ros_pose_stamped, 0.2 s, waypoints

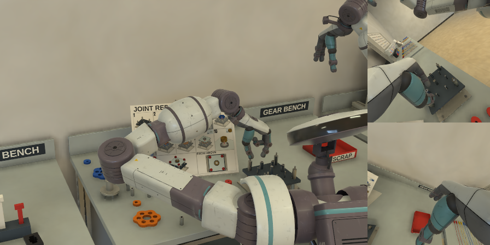R 719 -220 459, 0 0 -100, 100 0 0, 119, tips 21 -13 152, 30 130 154, 6 130 155. L 600 57 146, 1 -8 -100, -10 99 -8, 13, tips 22 -35 153, 23 -82 155, 9 -54 91. Base. Camera -960 575 959, 91 -14 -39, -14 -99 2
right_pose: {position: {x: 0.7194, y: -0.2202, z: 0.4593}, orientation: {x: 0.707, y: 0.707, z: 0.001, w: 0.002}}
right_gripper: {position: 0.1190}
right_thumb: {thumb_x: 0.0213, thumb_y: -0.0135, thumb_z: 0.1519}
right_index: {index_x: 0.0300, index_y: 0.1296, index_z: 0.1536}
right_middle: {middle_x: 0.0057, middle_y: 0.1302, middle_z: 0.1545}
left_pose: {position: {x: 0.6004, y: 0.0573, z: 0.1458}, orientation: {x: -0.050, y: 0.998, z: -0.038, w: 0.002}}
left_gripper: {position: 0.0128}
left_thumb: {thumb_x: 0.0215, thumb_y: -0.0348, thumb_z: 0.1532}
left_index: {index_x: 0.0232, index_y: -0.0816, index_z: 0.1545}
left_middle: {middle_x: 0.0090, middle_y: -0.0544, middle_z: 0.0906}
base: {forward: 0.0000, left: 0.0000, turn_left: 0.000}

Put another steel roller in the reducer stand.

right_pose: {position: {x: 0.7191, y: -0.2208, z: 0.4594}, orientation: {x: 0.707, y: 0.707, z: 0.000, w: 0.000}}
left_pose: {position: {x: 0.5936, y: 0.1828, z: 0.1393}, orientation: {x: -0.115, y: 0.993, z: -0.034, w: 0.005}}
left_gripper: {position: 0.0132}
left_thumb: {thumb_x: 0.0215, thumb_y: -0.0349, thumb_z: 0.1532}
left_index: {index_x: 0.0232, index_y: -0.0815, index_z: 0.1545}
left_middle: {middle_x: 0.0090, middle_y: -0.0545, middle_z: 0.0922}
base: {forward: -0.0003, left: -0.0003, turn_left: 0.000}
